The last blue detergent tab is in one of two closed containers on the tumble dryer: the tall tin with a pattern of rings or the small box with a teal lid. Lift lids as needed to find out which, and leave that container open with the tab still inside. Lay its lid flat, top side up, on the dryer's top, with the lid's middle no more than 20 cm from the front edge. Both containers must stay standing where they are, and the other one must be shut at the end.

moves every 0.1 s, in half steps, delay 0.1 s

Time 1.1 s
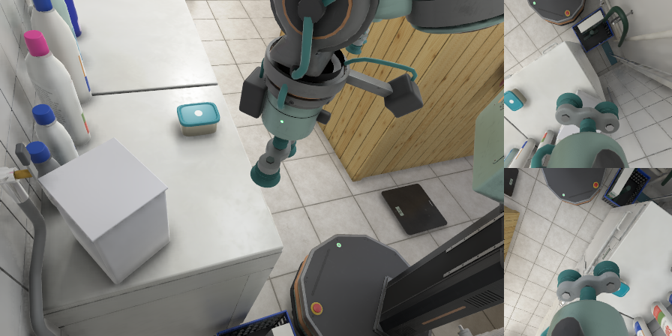C551 R567582405500600500455500411040e628500440 L518567309500600500456500410040e587493334

hold
L492506501500502500500
L478514503500504500500
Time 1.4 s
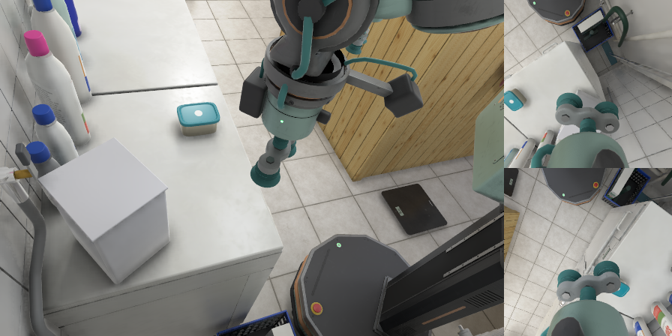C551 R567582405499600500455500411040e628500440 L518567309500600500456500410040e586493334

L456528506500506500500
L434542508500510500500
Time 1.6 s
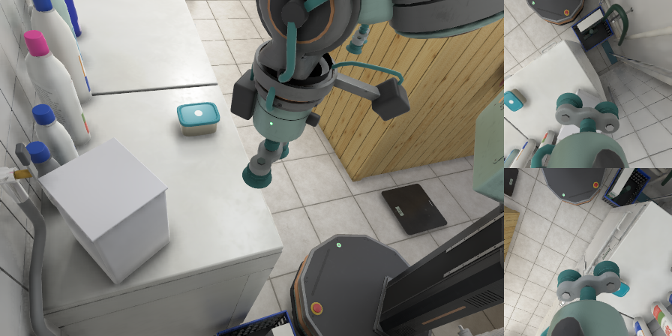C551 R567581405499600500455500411040e627500440 L513570310500600500454500411040e582495333

L421552510500514500500
L417554510500514502500
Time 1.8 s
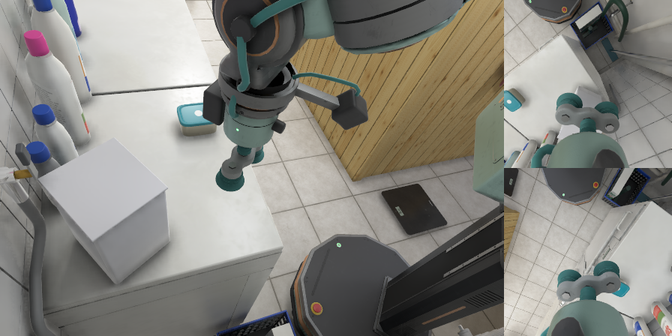C551 R567582405499600500455500411040e628500440 L505576311501600499449500414040e574500330

L415556511502514502500
L417554510502514502500
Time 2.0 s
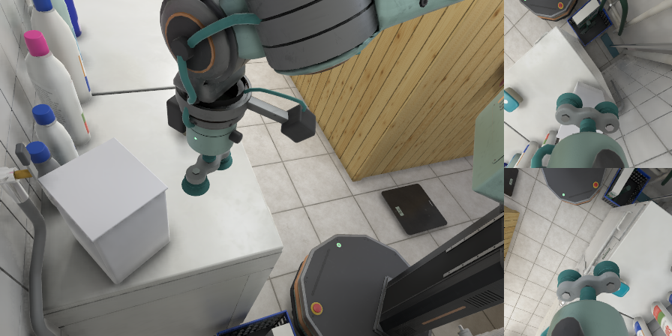C551 R567582405499600500455500410040e628500440 L495582312501600500445500417040e566506327

L417554510500514502500
L415556511500514502500
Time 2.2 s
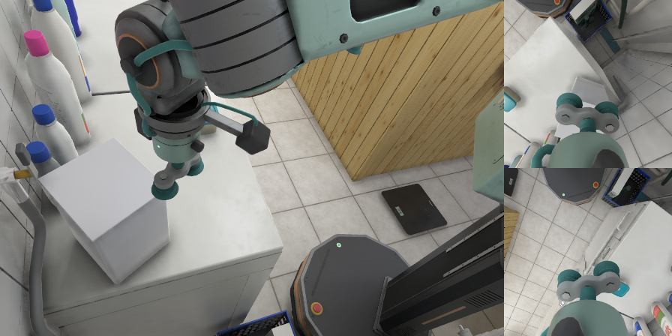C551 R567582405499600500455500410040e628500440 L486588314501600500440500420040e558513323

L417554510500512502500
L421550510500510502500
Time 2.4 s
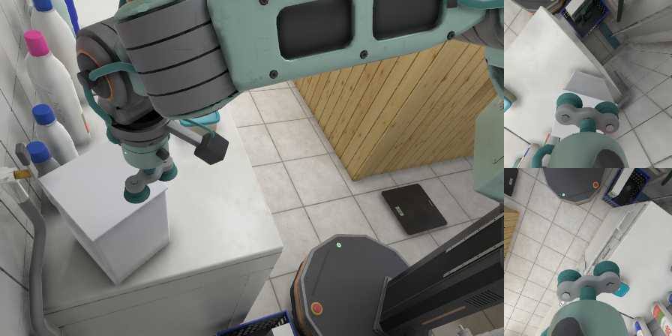C551 R567582405499600500455500411040e628500440 L477594315501600499437500423040e551522318

L436540507502508502500
L456528504502506502500
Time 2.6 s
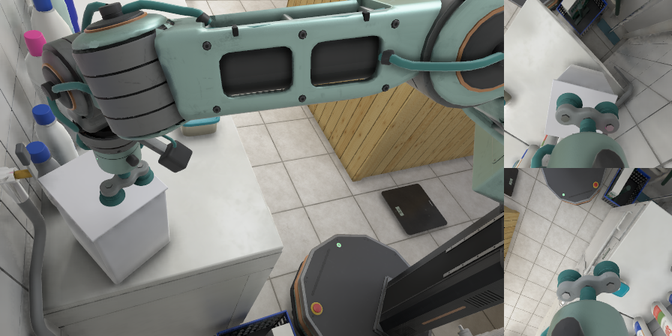C551 R567582405499600500455500410040e628500440 L469599316501600500434501425040e546532313

L476514504
L490504501
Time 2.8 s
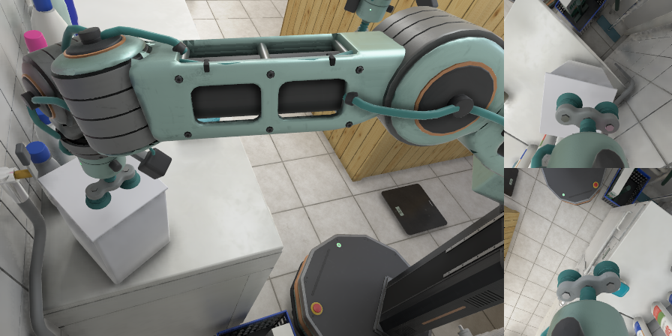C551 R567582405500600500455500410040e628500440 L466601316501600500433501426040e544537311

hold
hold
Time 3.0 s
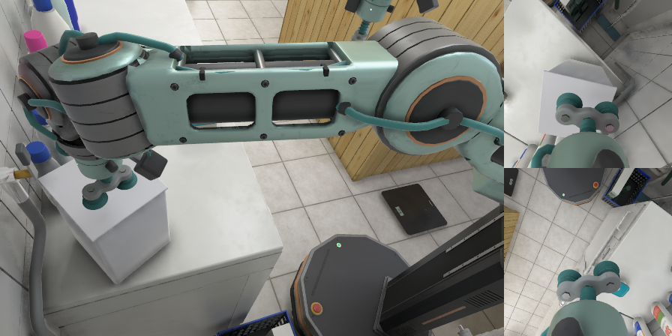C551 R567582405499600500455500410040e627500440 L466601316501600500433501426040e543537310

L500502502
L501514504
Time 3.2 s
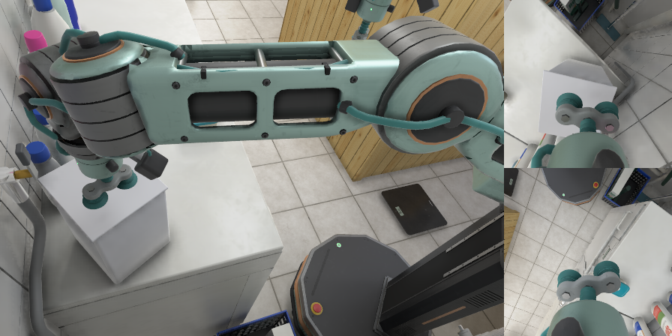C551 R567582405500600500455500411040e627500440 L466601316501600500433501426040e543537311

L501530510
L503546518500498502500
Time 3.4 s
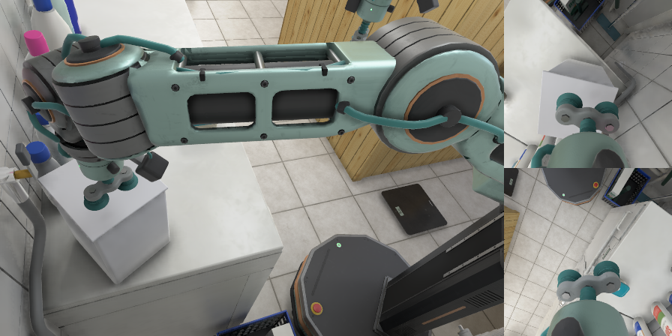C551 R567582405500600500455500411040e627500440 L466604317500600500433500426040e543538312

L503558520500496500500
L502550516
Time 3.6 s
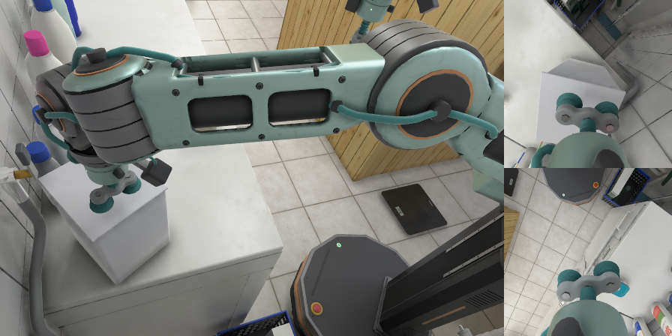C551 R567582405500600500455500411040e627500440 L467610319500600500434500425040e542540314

L501538510
L501530504
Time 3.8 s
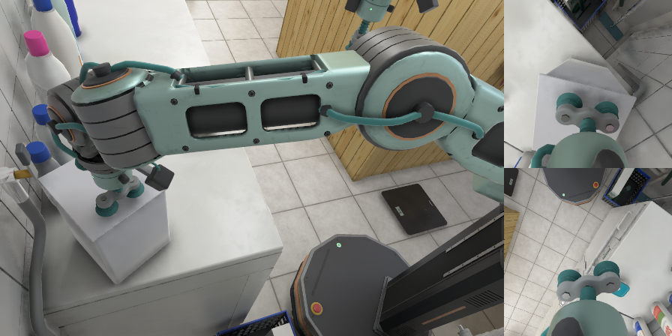C551 R567582405500600500455500411040e627500440 L467615320501600500434500425040e542542316

L502524502
L502520500
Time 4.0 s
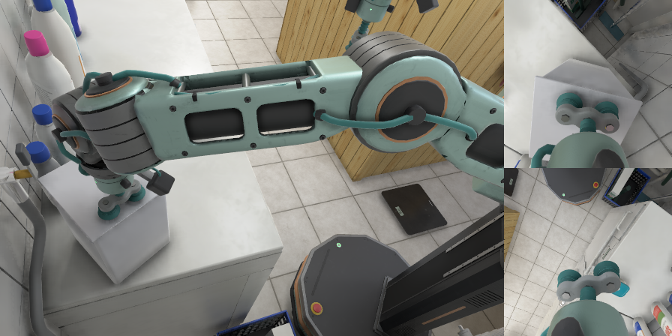C551 R567582405500600500455500410040e627500440 L467618321501600500434501425040e542544316

L500516500500500502460
L500512500
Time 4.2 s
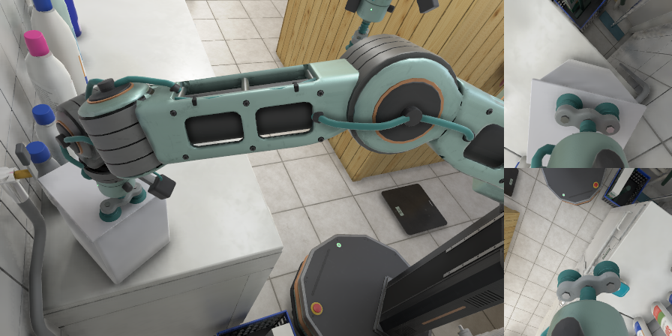C551 R567582405499600500455500410040e627500440 L467619321500600500434500425040e541545316

L500508500
hold
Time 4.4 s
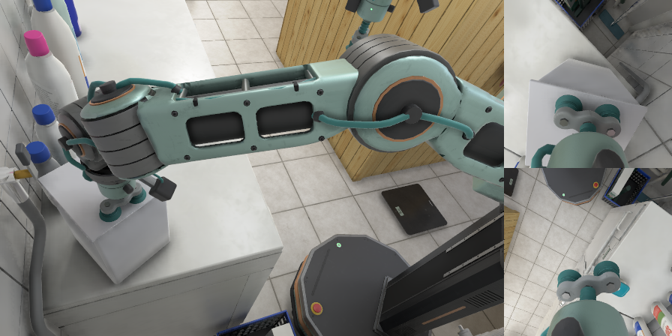C551 R567582405499600500455500410040e627500440 L467620321500600500434500425000e541545317

hold
L500490500
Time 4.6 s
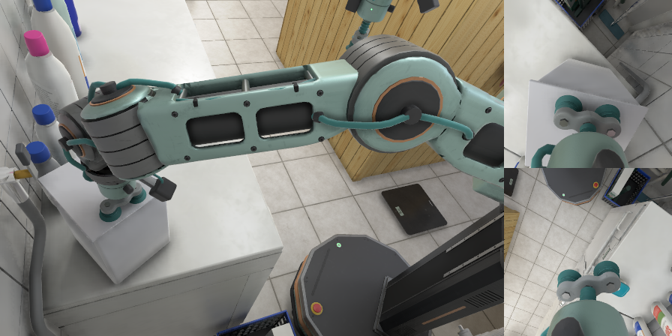C551 R567582405499600500455500410040e627500440 L467620321500600500434500425000e541545317

L503474504
L511464521
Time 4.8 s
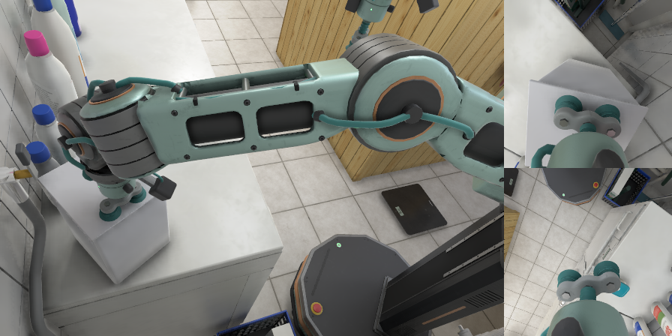C551 R567582405500600500455500410040e627500440 L467618321500600500434500425000e542543317

L520464539500502500500
L515476562500512500500
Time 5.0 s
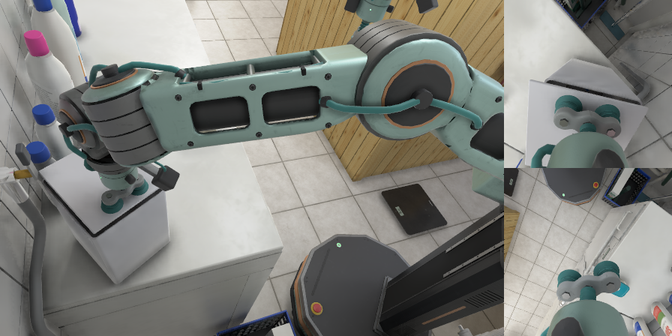C551 R567582405500600500455500410040e627500440 L469614325500600500434500425000e544539320

L507492574500520500500
L499502565500518500500
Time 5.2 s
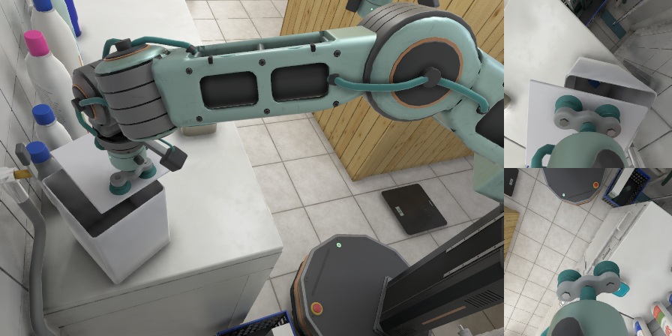C551 R567581406499600500455500411040e628500440 L470613333500600500429500430000e544539324

L497504545502512500500
L497502523502508500500
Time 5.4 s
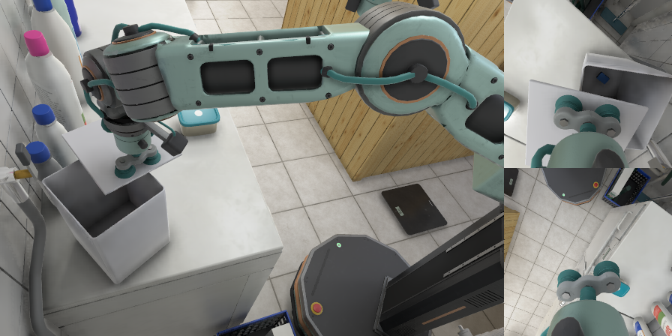C551 R567582406500600500455500411040e628500440 L470613338500600500425500434000e544541325

hold
hold
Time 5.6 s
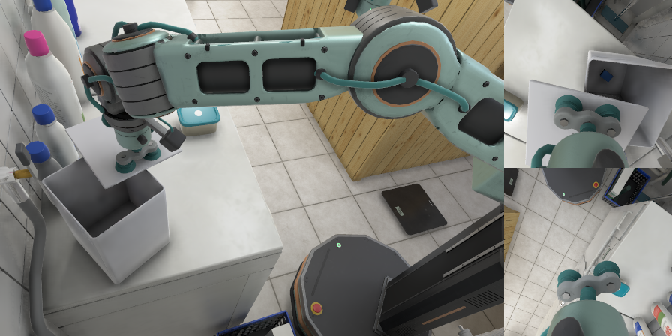C551 R567582405500600500455500410040e627500440 L469613339501600500424500435000e544542326

hold
L515496506500504502500
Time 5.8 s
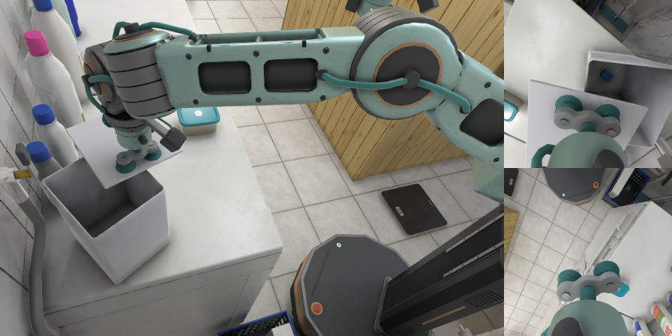C551 R567582405499600500455500410040e627500439 L470613339500600500424500435000e544542326

L534494513500510502500
L560488523500516500500
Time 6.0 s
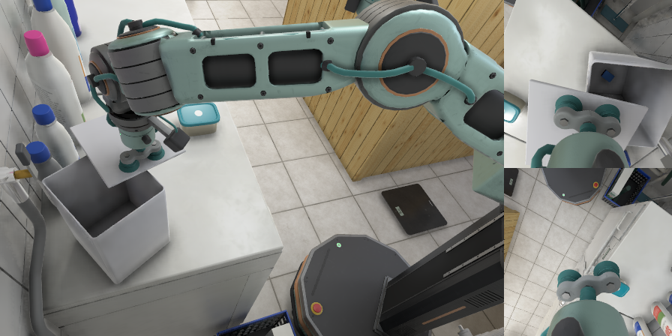C551 R567582405500600500455500410040e627500440 L473613340500600500422500438000e546537330

L581486528500520500500e550446578
L592484531500524500500
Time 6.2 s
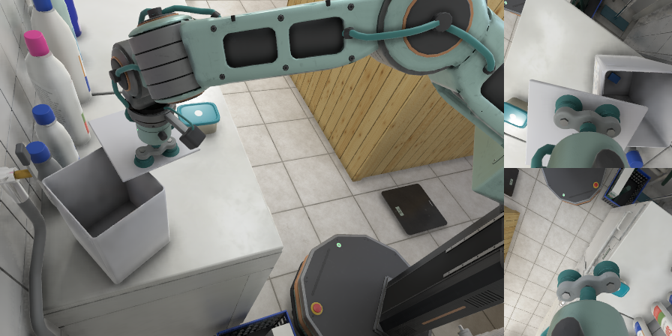C551 R567582405500600500455500411040e627500439 L481612344499600500417500444000e552531339

L594486533500526498500
L590504531500526498500
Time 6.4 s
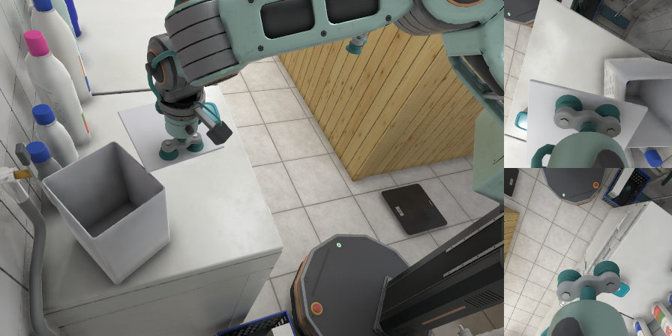C551 R567582406500600500455500411040e628500439 L492610347499600500412499452000e560526348

L579528527500524498500
L559558520500516498500
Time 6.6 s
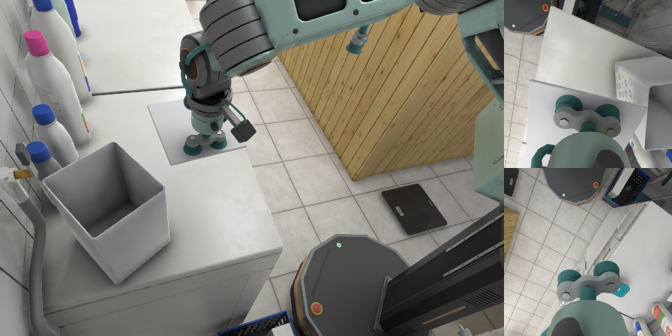C551 R567582405500600500455500410040e628500439 L501613350499600500408500461000e566525356

L539582515500508500500e506524529
L524596509500504500500e486522502
